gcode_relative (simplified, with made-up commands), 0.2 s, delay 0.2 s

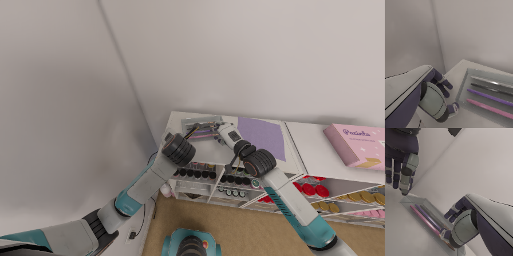R 464 -46 55, 53 38 -76, 62 44 65, 23, tips 15 28 122, 21 67 123, 4 66 123, -12 68 120, -28 69 107. L 426 103 47, 43 -26 -87, -51 -86 0, 27, tips 15 -23 122, 21 -71 123, 4 -57 123, -12 -59 120, -28 -61 108. Camera 107 10 517, 63 8 -77, 13 -99 0

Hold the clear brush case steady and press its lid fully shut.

T1 G91 G1 X7.6 Y-8.9 Z24.2 A0.0 B0.0 C0.1 S57.1
T1 M100 (thumb) -0.3 -7.5 0.2
T1 M100 (index) 0.0 7.0 0.5
T1 M100 (middle) 0.1 6.7 0.6
T1 M100 (ring) 0.0 8.1 0.0
T1 M100 (little) 0.5 7.1 -1.1
T2 G91 G1 X1.4 Y10.9 Z20.4 A0.0 B0.0 C0.1 S54.4
T2 M100 (thumb) -0.1 6.2 0.0
T2 M100 (index) 0.0 -6.3 0.0
T2 M100 (middle) 0.0 -5.4 0.1
T2 M100 (ring) 0.0 -6.0 0.1
T2 M100 (little) 0.9 -6.6 -0.8
